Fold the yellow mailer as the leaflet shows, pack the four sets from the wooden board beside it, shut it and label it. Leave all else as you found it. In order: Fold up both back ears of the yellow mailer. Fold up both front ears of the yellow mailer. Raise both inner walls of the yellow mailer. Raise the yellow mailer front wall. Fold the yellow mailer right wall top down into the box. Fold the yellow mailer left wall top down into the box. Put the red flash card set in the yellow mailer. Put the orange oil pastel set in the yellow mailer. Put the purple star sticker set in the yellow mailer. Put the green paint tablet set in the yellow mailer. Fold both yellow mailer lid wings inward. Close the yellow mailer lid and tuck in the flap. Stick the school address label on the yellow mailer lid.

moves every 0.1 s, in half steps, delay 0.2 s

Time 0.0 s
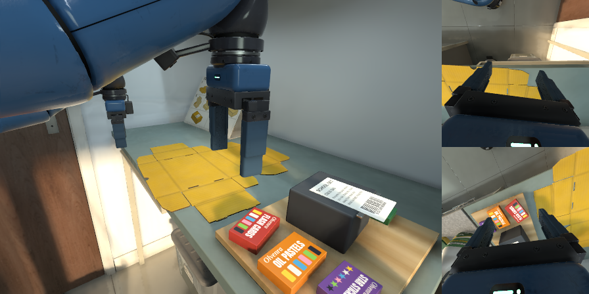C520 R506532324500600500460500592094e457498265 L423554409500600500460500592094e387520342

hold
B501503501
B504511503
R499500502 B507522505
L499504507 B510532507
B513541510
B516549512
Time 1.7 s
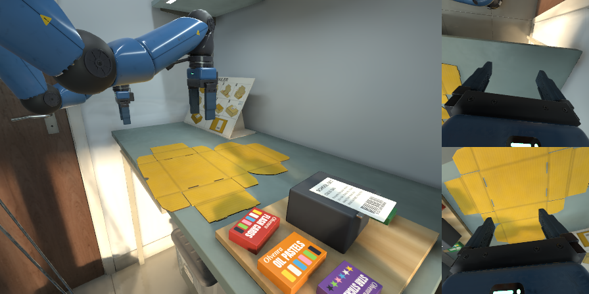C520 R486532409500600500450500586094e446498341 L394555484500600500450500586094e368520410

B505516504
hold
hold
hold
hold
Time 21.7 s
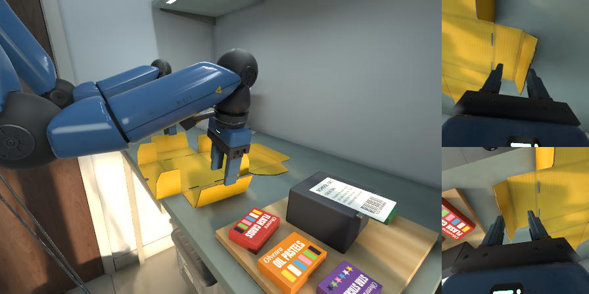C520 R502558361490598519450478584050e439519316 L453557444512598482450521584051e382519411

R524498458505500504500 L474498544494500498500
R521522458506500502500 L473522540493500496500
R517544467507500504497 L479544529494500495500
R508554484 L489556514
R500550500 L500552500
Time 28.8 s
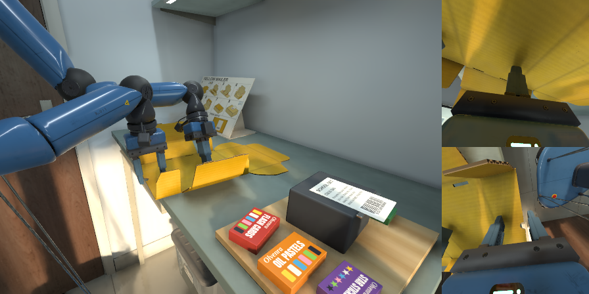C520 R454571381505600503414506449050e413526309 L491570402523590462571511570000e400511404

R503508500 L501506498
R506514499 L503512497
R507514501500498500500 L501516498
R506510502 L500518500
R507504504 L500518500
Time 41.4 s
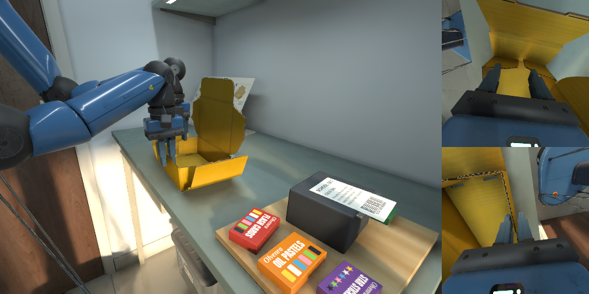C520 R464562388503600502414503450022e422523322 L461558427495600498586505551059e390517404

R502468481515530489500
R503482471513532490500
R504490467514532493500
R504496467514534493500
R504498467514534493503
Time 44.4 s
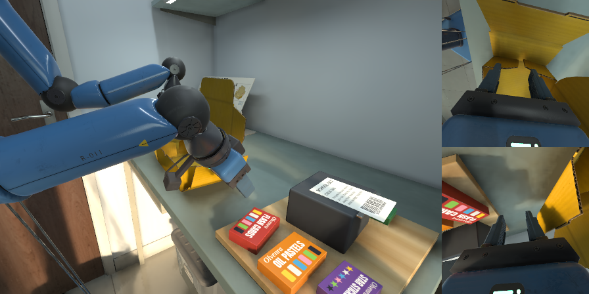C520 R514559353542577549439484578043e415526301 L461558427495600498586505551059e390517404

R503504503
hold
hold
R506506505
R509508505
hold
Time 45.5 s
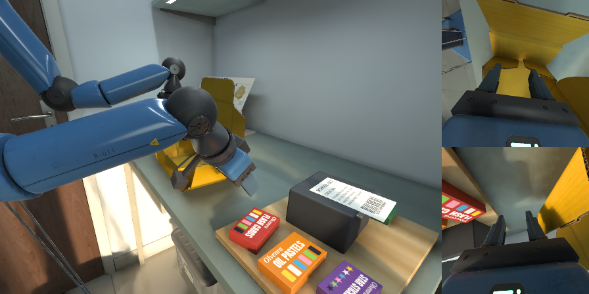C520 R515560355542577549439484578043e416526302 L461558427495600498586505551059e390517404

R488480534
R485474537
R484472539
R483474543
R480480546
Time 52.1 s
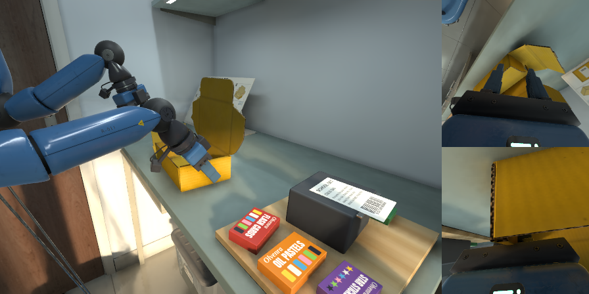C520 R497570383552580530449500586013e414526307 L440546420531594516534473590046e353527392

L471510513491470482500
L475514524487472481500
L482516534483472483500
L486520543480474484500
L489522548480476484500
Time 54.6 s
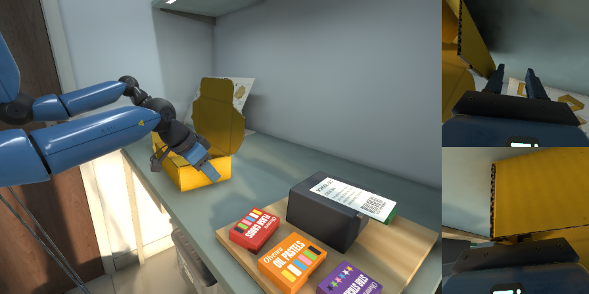C520 R497570383551580530449500586013e414526307 L452560460563577512462517591046e359526399

hold
hold
L510502498
L513500490
L519492480
L523482472
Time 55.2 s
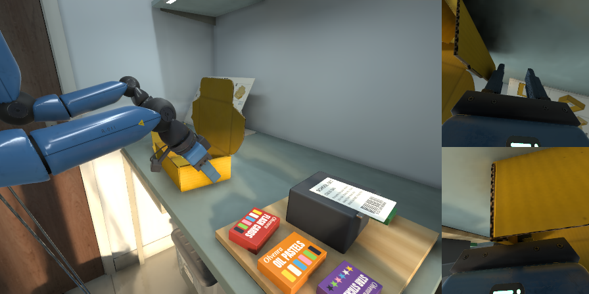C520 R497570383551580530449500586013e414526307 L453560460563577512462517591046e359526399

L524474468
L525472466
L529474464
L530478463
L533484457
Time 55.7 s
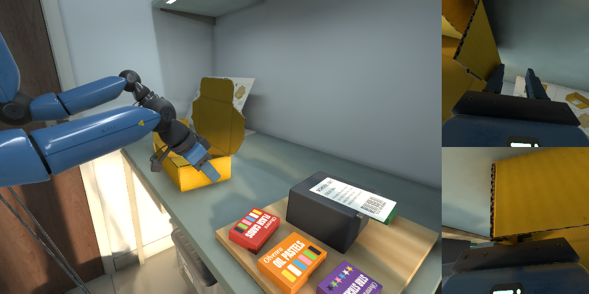C520 R497570383551580530449500586013e414526307 L458554452563577513461516591046e360526398

L535490454
L535496454
L533502457
L531510459
L528518463
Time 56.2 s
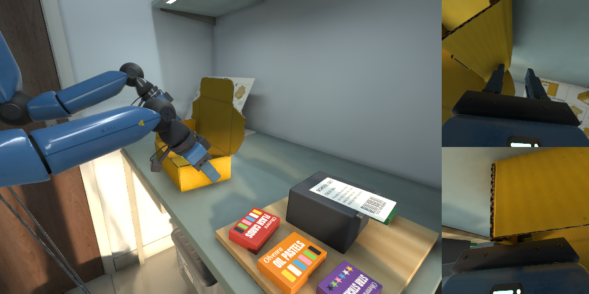C520 R497570383551580530449500586013e414526307 L465549439563577513461516591045e361526397

L521528471503498503500
L516538480505496504500
L510544488506494505500
L507544495508492506500
L503542500508492506500
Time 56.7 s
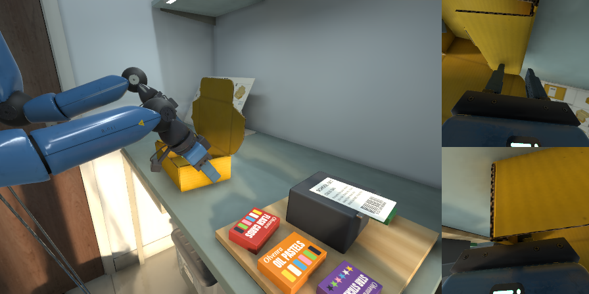C520 R497570383551580530449500586013e414526307 L471554430562577516459514590045e362526395

L502540504509492508500
L501536506508494506500
L502530504506494505492
L503526503506494505500
L505522504506494505482
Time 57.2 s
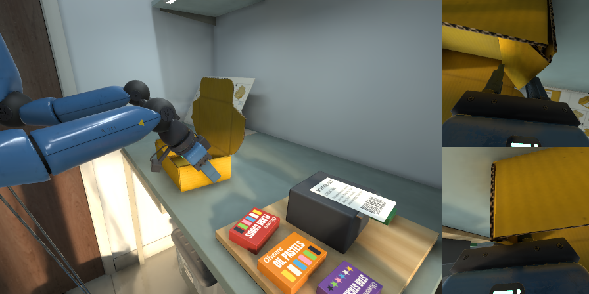C520 R497570383551580530449500586013e414526307 L471563429556578526453505588046e361526394

L503520505
L502514510502500501473
L500512510
L502512507499500502490
L501514508500498503490
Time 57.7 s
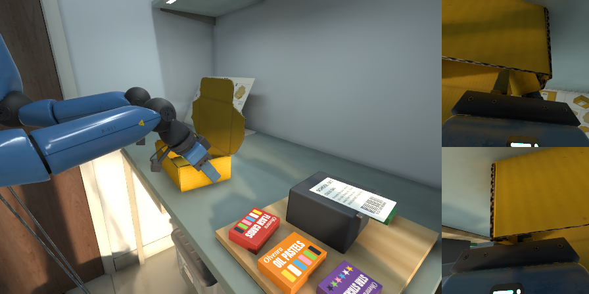C520 R497570383551580530449500586013e414526307 L470567430554578531449500586024e362526394

L502514507
hold
L503512505500500503493
hold
hold
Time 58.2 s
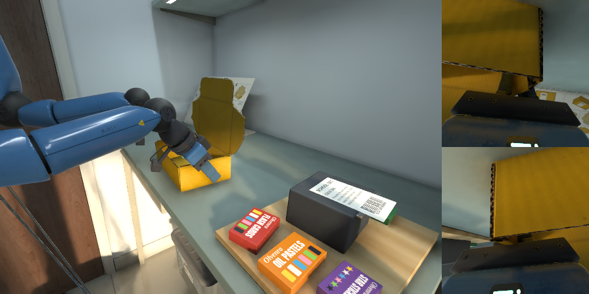C520 R497570383551580530449500586013e414526307 L469568431554578531449501586017e361526394

hold
hold
hold
L506518502502500501504
L506526502
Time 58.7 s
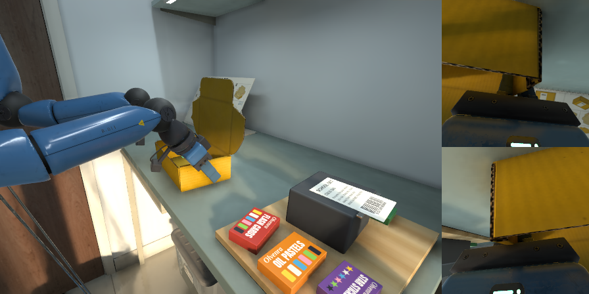C520 R497570383551580530449500586013e414526307 L469568431554579531449501586015e361526394

L506534502
L504542501
L504548501
L504552501
L506554502
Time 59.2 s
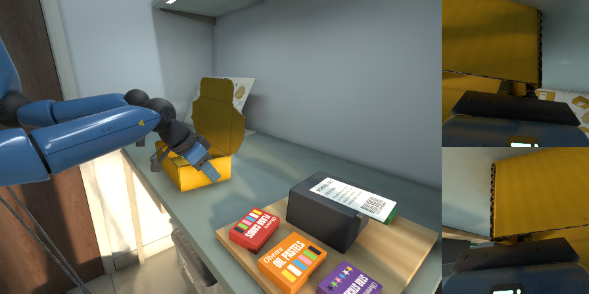C520 R497570383551580530449500586013e414526307 L469569432554578532449500586015e361526394

L507554501500502497504
hold
hold
hold
hold
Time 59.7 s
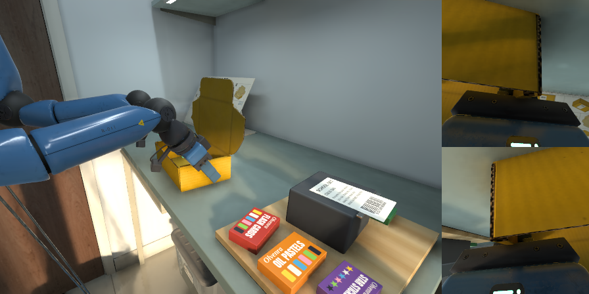C520 R497570383551580530449500586013e415526307 L469570431552580531449500586014e363526394

hold
hold
hold
R504526501504500495510 L506542502502502494510
R503526500504500495518 L504534501502502494518
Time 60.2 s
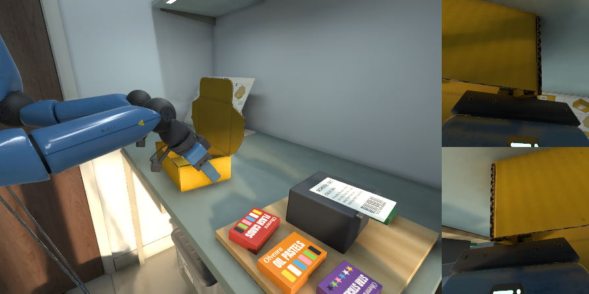C520 R497570383551580530449500586013e415526307 L469571431551580530449500586014e363526394

R503524500 L503528500
R503520500502500494520 L503522500502502494520
R503510500 L504512501
R501498498 L502500501
R497478495 L496480499
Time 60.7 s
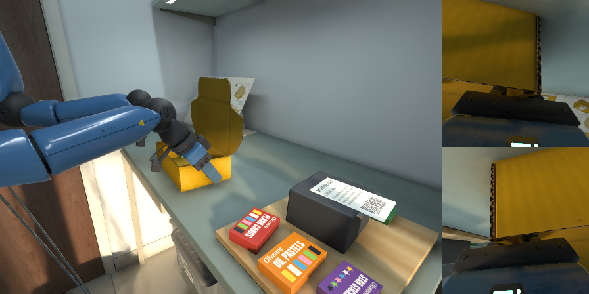C520 R497570383551580530449500586033e414526306 L469571431551581529450501587034e362526394

R486458491504500495503 L488460493505500494503
R476444485 L477444487
R467438481503500497503 L467438481501500498503
R462434477 L461434478
R465438474498500499506 L460436480501502498504
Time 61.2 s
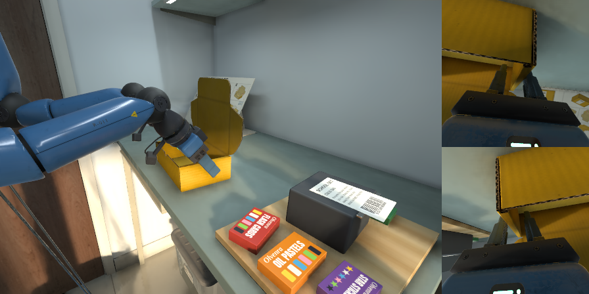C520 R495563381552579531449500586036e411527303 L466563430553579531450500587037e358526393

R484466456493496505500 L453454498501512498500
R504494436491490511506 L445472517500524497504
R516506417489484514500 L436480525500530497500
R518508406487482515507 L432478527501532496505
R516508402487484515500 L429476527501534496500
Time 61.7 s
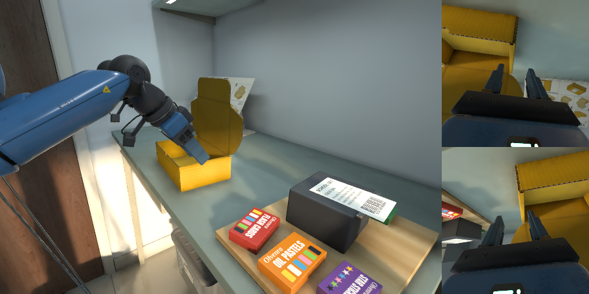C520 R488551370549582530446501584051e406527298 L454549428557578526458500591048e347526390

R516508399486484514507 L427476526501534496504
R517510400486482514500 L429478527503534497500
R520508400486482517507 L432478527503534497503
R520508400484484516500 L437480523501532498500
R517508403484484516504 L445484520501526498500
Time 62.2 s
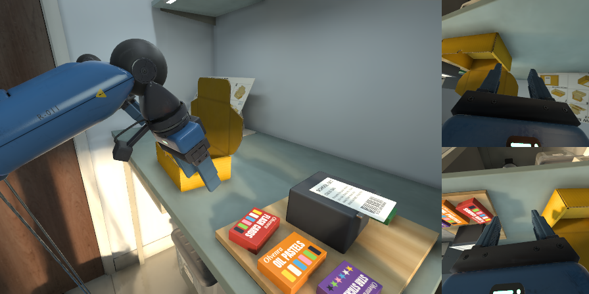C520 R493552343532591527433502574065e405527298 L434542435565576507489501599057e340525381

R514508413487486513500 L466492513500516500500
R513504431490488510500
R507502459492494506500
L500500500500500500500
L500500500
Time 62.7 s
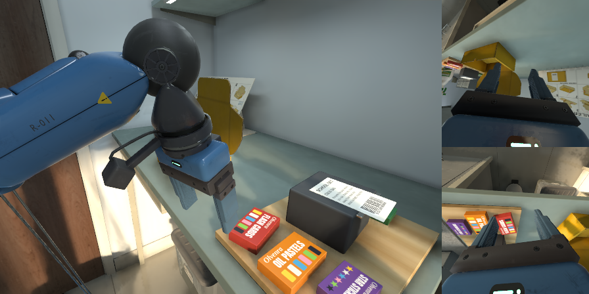C520 R497554319517596520422500563076e413526300 L422538439567574494509500600060e344526380

R500500500
hold
hold
R498500499
R497498497 L497498497
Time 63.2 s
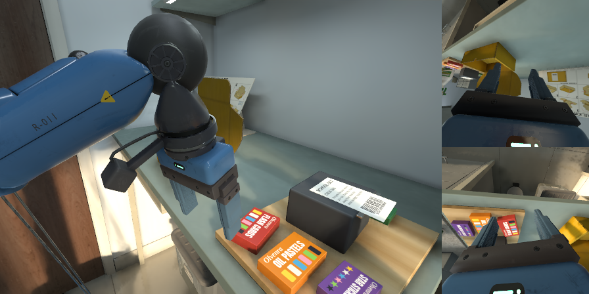C520 R497554317516597519422500563076e414526300 L422538439567574494509500600060e344526380

R497498497 L496498499
hold
R498500499
hold
hold
B502500500
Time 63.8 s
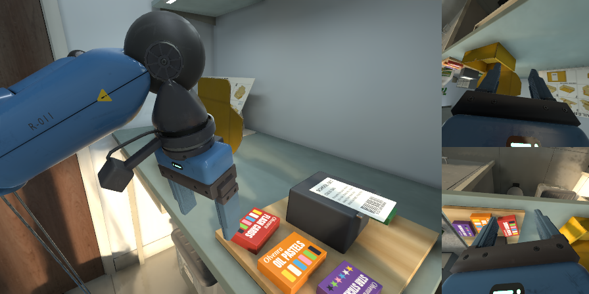C520 R497554317516597519422500563076e414526300 L422538439567574494509500600060e344525379

B509500500
B518500500
B525500501
B530500501
B533500500
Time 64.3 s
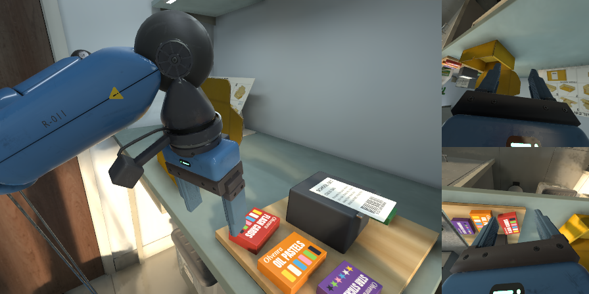C520 R500553319516597519422501563076e417526302 L425537441567574495509500600060e347525381

B533500500
B529500501
B523500501
B515500500
B507500500
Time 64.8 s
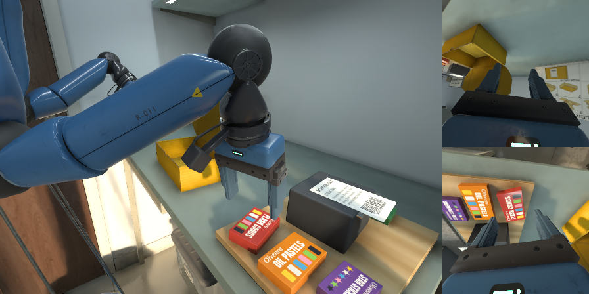C520 R516554329515597519422500562076e432526311 L441538451567574494508500600060e362525390

hold
hold
L497498497
hold
hold
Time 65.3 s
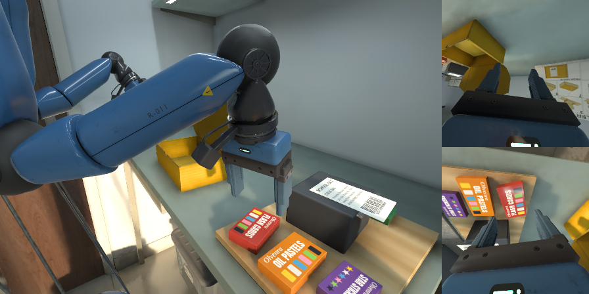C520 R518554330516597519422500562076e435526313 L442538452567574495508500600060e365525392

R506520505
R511540509
R510550510
R510552510
R508544509
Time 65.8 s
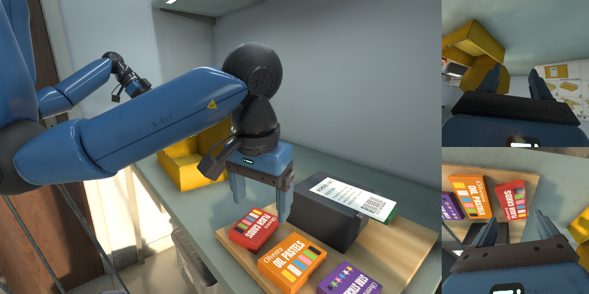C520 R520560332515597519422500562076e435526313 L443538452567574495508500600060e365525392

R505532507
R503516503500500500500
hold
hold
R500500500500500500468
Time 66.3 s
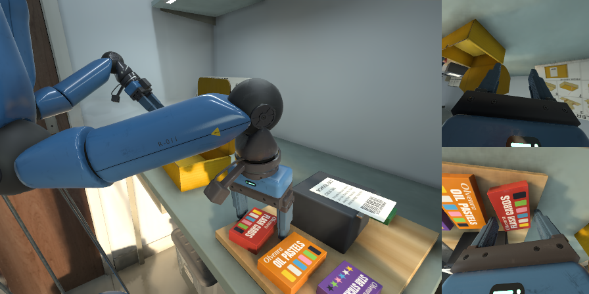C520 R521569333515597519422500562076e434526313 L443538452567574495508500600060e365525392

hold
hold
hold
hold
hold
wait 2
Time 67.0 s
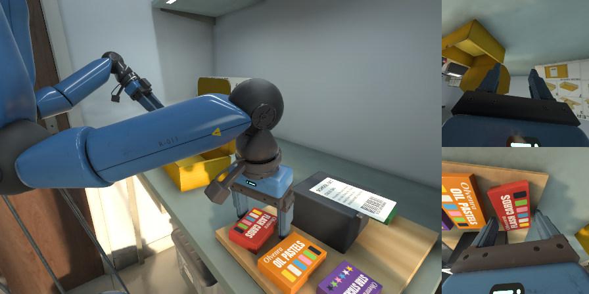C520 R521569333515597519422500562070e435526313 L443538452567574495508500600060e365525392

hold
hold
R495476496
R490450490
R489424485501500496500
R487410487501500493500
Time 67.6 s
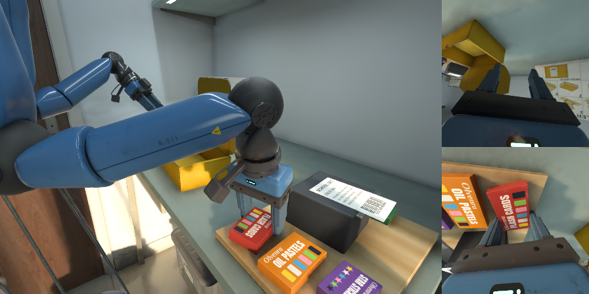C520 R521567333515597519422500562055e434526313 L443538452567574495508500600060e365525392

R479414506503502490500
R471430533503504487500
R462462565501508493500
R459492588500510500500
R458506598502512504500
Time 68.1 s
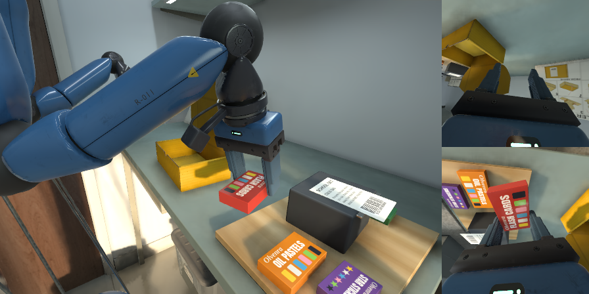C520 R516546334523595520423506564055e432526313 L443538452567574495508500600060e365525392

R458508598502512504500
R457510597502510504500
R454508597502510504500
R456508598502512504500
R456508598502512504500
